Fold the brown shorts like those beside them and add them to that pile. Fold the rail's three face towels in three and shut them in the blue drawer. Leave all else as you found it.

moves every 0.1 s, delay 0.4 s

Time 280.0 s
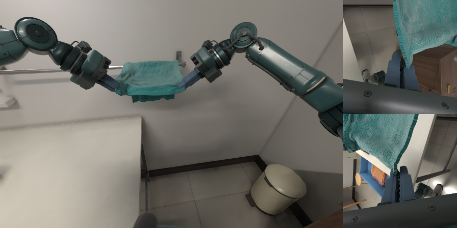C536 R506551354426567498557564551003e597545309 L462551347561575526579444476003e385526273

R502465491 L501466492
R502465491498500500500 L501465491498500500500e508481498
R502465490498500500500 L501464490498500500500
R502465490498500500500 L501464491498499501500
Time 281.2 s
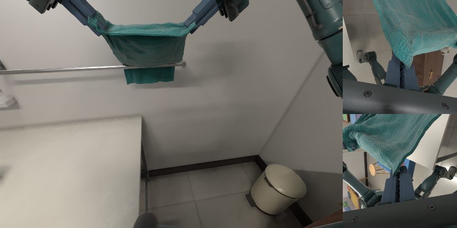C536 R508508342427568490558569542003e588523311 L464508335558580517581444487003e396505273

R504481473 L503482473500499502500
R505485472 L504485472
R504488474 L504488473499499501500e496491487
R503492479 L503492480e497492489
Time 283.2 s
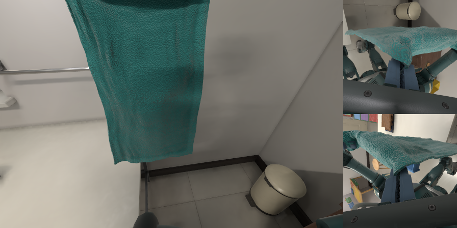C536 R511489320428568488559570541003e591513306 L467489313555582515583446490003e397494263

R501500499 B438501500
B435501500
B435502501
B437502501
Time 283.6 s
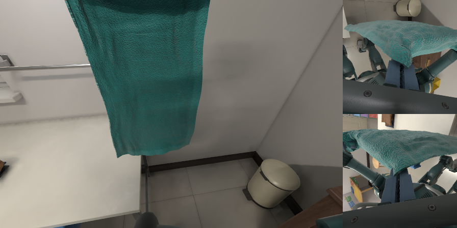C536 R511489320428568488559570541003e591513306 L467489313556582515583445490003e397494263

B442501500
B451501500
L500501502500500501500 B461501500
L499501502 B474501500
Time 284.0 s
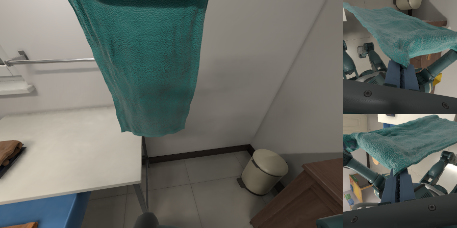C536 R511489320427568489559570541003e591513303 L467489313555582516583446490003e398494260

B486500500
B497501500
B501503500
B501506500
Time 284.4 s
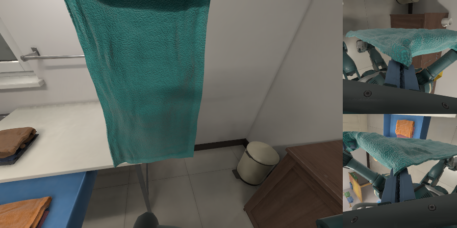C536 R511489320427568489559570541003e591513307 L467489313555582516583446489003e397494264

B499509500
B498512500
B498514500
B499517500
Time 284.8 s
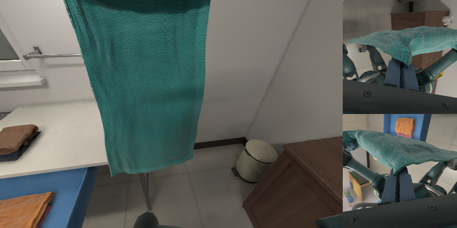C536 R511490320427568489559570541003e591513306 L467489313555582516584446489003e397494263

B499520500
B498523500
B498525500
B498527500
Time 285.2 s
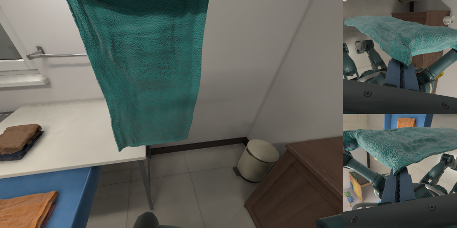C536 R511489320427568489559570541003e591513306 L467489313555582516584446489003e397494264

B498530500
B498532499
B498533499
B498535500
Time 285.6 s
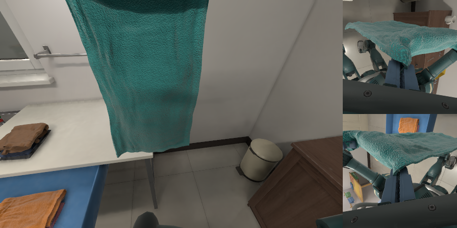C536 R511489320427568489559570541003e589513306 L467489313555582516584446489003e396494263

B498537500
B498538500
B498539500
B498540500
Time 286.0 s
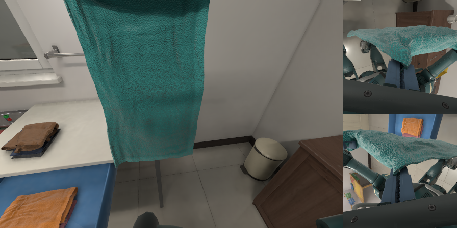C536 R511489320427568489559570541003e591513306 L467489313555582516584446489003e397494264

B498540500
B497541500
B497541500
B497541500
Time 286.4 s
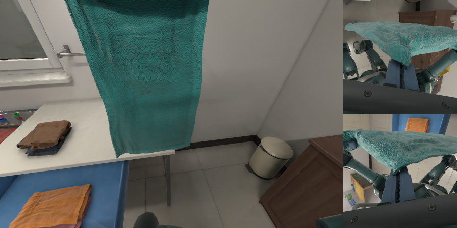C536 R511489320427568489559570541003e591513306 L467489313555582516584446489003e397494264

B498541499
B498540499
B498540500
B497539500
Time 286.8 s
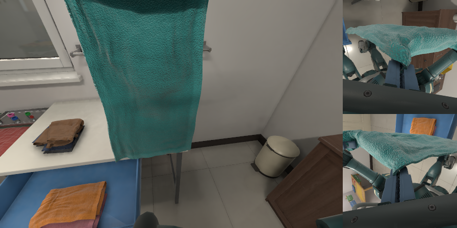C536 R511489320428568489559570541003e591513306 L467489313555582516584446489003e398494264

B497538500
B498536500
B498535500
B498533500
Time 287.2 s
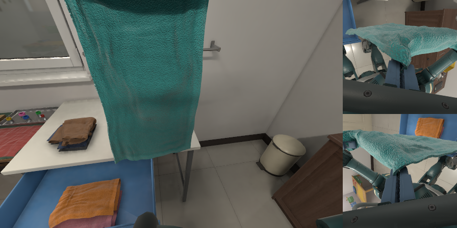C536 R511490320427568489559570541003e591513306 L467489313555582516584446489003e397494264

B498532500
B498529500
B499527500
B499524500
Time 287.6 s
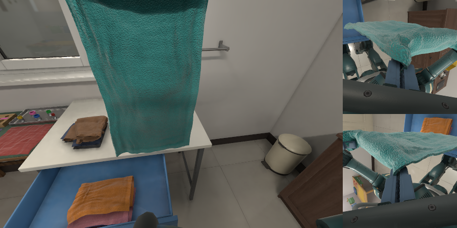C536 R511489320428568489559570541003e591513306 L467489313555582516584446489003e397494264

B499522500
B498520500
B499517500
B499514500
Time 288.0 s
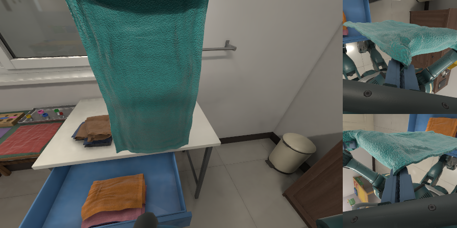C536 R511489320428568489559570541003e591513306 L467489313555582516583446489003e397494264

B500511500
B500509499
B500506500
hold
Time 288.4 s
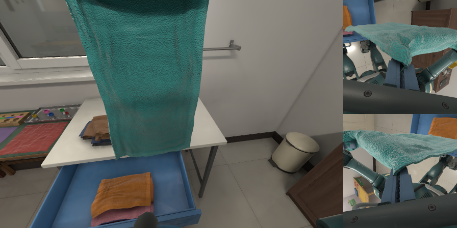C536 R511489320428568489559570541003e591513306 L467489313555582516583446489003e398494264

hold
hold
hold
hold
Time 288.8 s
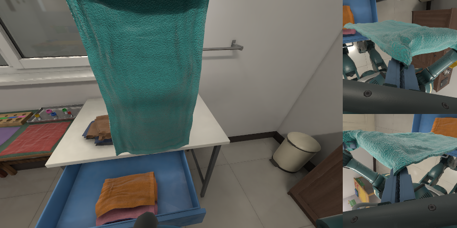C536 R511489320428568489559570541003e591513306 L467489313555582516583446489003e397494264

hold
R500500500 L500500500
hold
hold
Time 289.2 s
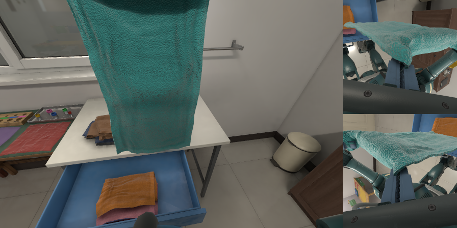C536 R511489320427568489559570541003e591513306 L467489313555582516584446489003e397494264

hold
hold
hold
hold
